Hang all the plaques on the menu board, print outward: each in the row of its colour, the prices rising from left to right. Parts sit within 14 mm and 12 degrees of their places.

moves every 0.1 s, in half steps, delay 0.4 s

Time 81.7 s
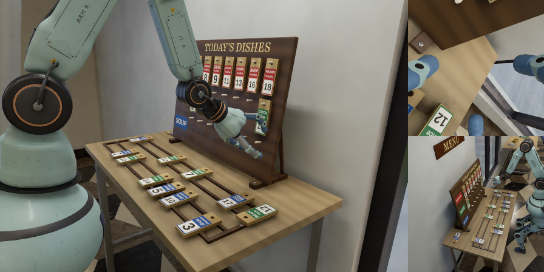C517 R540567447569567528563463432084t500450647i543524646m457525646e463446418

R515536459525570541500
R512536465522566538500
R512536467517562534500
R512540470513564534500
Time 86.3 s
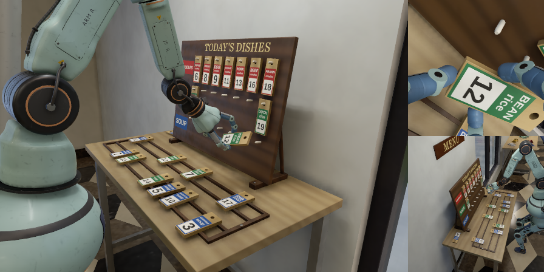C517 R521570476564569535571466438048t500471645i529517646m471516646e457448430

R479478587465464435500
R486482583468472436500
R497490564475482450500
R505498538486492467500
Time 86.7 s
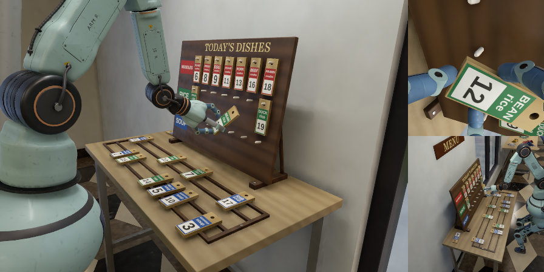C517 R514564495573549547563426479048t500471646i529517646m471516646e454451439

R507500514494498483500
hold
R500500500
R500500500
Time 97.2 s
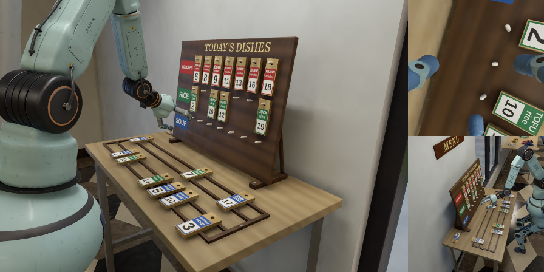C517 R478566526547557567562424521084t500451647i544525646m456525646e443452447

R387544516459486534500
R396542516458488523500
R399542517457490513500
R403546517457492504500
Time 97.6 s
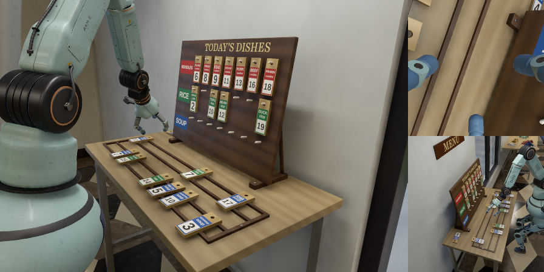C517 R450575528510582556582462542084t500450646i544525646m456525646e440450446

R410554516459492498500
R420560515461494493500
R445550510469498491500
R471534505482500491500
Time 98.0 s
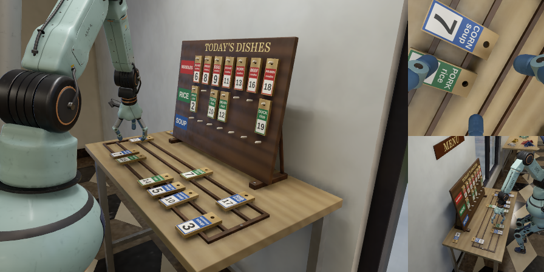C517 R427585530494596528582489556084t500450646i544525646m456525646e434456456

R489518501491500496500
hold
hold
R503500501
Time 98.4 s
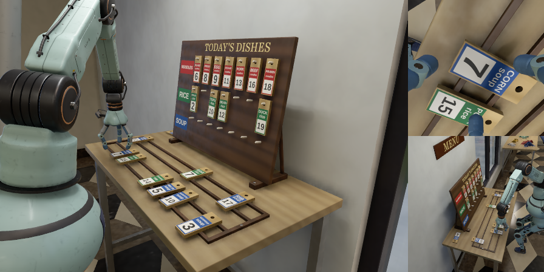C517 R413596532499600502580500559084t500450646i544525646m456525646e424470471

hold
hold
R500520500t500510500i491496500m508495500
R500538500t500512500i489494500m511494500
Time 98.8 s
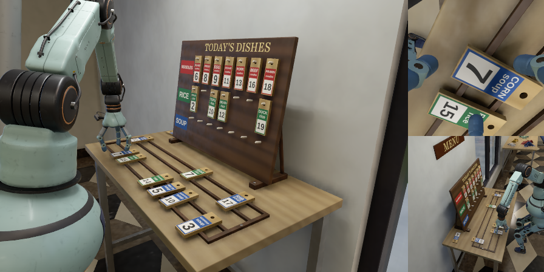C517 R412597532500600499580501560084t500450646i544525646m456525646e422473473

R501540502t500512500i489494500
R500530500t500512500i490494500m510494500
R500520500t500502500i499499500m502499500
R499512498t500506498i492496498m508495498
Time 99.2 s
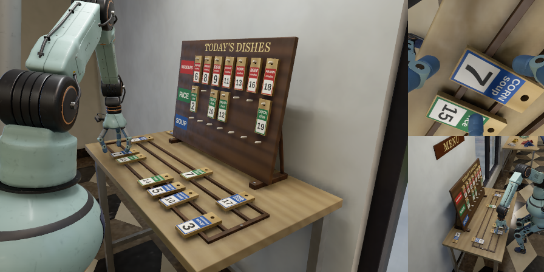C517 R413600532500600499580501560077t500454647i540523646m459523646e422474473

Rt500511496i485492495m515492495
Rt500516495i480489493m520489493
hold
Rm519491493
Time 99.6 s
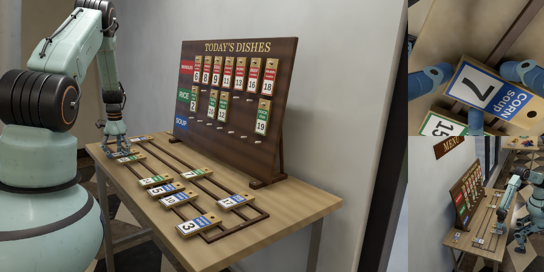C517 R413606532500600499580501559056t500465647i531518646m468518647e422478476

Rt500507498i481493493m520493493
Ri480494493
R500496500i480495493m520494493
R504478500506500504500
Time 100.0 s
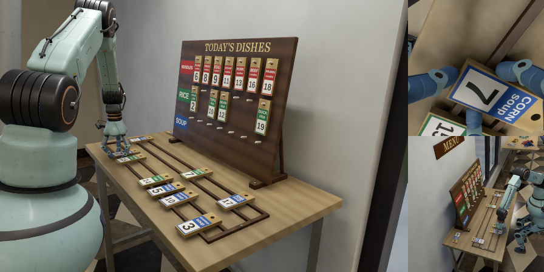C517 R413606532500600499580501560046t500472644i529514645m471514646e422478476

R515456495514500506500
R551446481527504509500m521495493
R589446469540508509500i479496493
R613458461547512503500
R614474460545514495500m521495493
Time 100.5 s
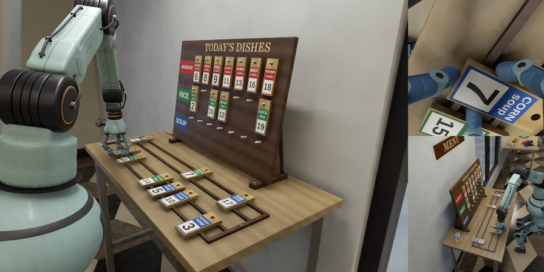C517 R413603532498600503580500560045t500473645i529514645m471514646e423476475

R609484463540514487500m521496493
R608490466537514479500t500505498i479496493
R615494467532514470500
R609498468529514465500m521496493
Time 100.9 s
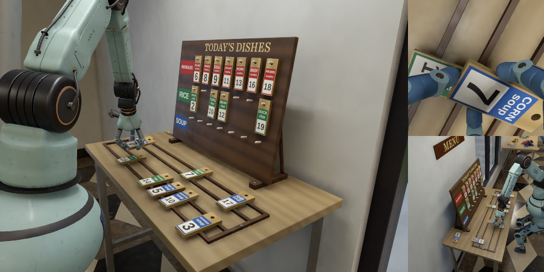C517 R433593526496595532584486552045t500473644i529515645m471515646e434461462

R605500472524514459500t500504499i479497493
R601502474520514454500
R600504477516512452500m521497493
R601506478512512447500
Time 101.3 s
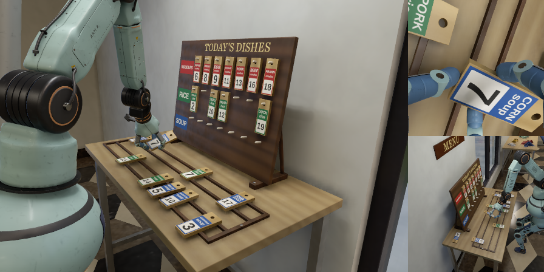C517 R456591519514582555584460537045t500474644i529515646m471515646e444458455

R598508482508514445500t500503499m522497493
R597510487507516443500i479497493
R591510494504516442500
R587512499503516440500
